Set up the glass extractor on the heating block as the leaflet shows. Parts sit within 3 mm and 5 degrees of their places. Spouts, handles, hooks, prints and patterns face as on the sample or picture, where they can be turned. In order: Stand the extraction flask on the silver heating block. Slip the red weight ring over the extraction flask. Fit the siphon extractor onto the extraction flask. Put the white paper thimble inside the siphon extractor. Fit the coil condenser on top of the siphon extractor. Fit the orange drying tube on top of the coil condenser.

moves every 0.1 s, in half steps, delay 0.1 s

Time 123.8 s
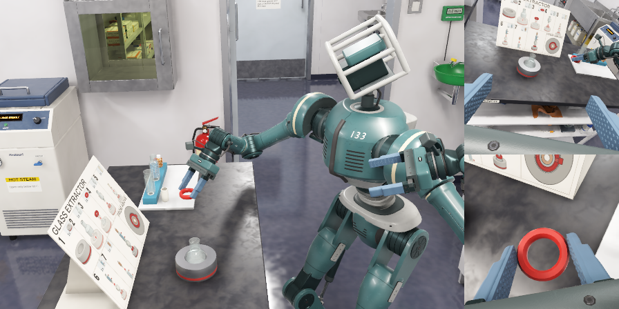C525 R455697582447573457436500577058e511694667 L577635489409533526523488596110e653687472

R517484394498482500500e469508411
R518484396500482500500e473502410
R518484396500484500500e477496412
R518482396498484500500e481492413
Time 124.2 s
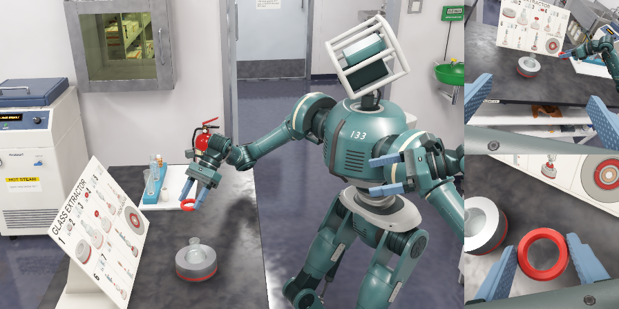C525 R458694558454573450427500568058e504696647 L577635489409533526523488596110e653687472

R518482396498484502500
R518486400500486502500
R517488406500488500500
R514490416498490500500
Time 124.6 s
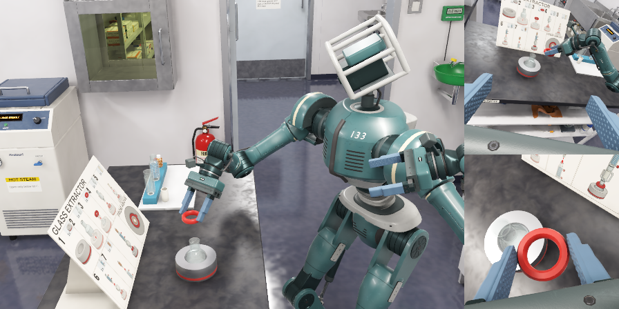C525 R462692536459573445420500560058e500693627 L577635489409533526523488596110e653687472

R511496429498490500500
R510504443498488500500
R507508455500490500500
R505510473500494500500
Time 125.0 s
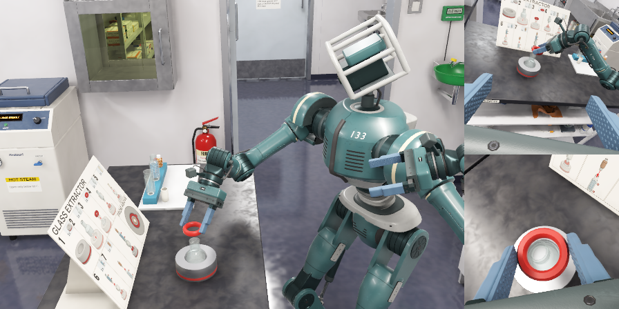C525 R464692521464573442415500553058e500690615 L577635489409533526523488596110e653687472

R503512488
hold
R500502500
hold
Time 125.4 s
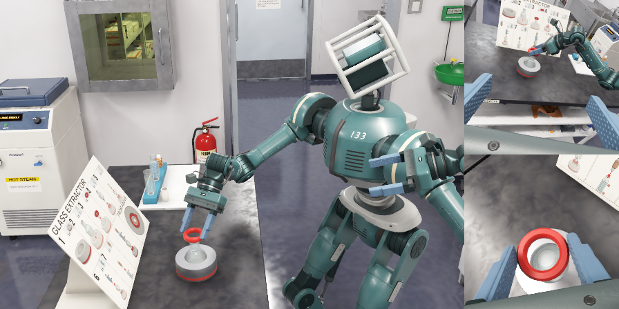C525 R465694518465573441414501552058e501690613 L577635489409533526523488596110e653687472

hold
R500508502498500498500
R502518500
R502530500
R500540500
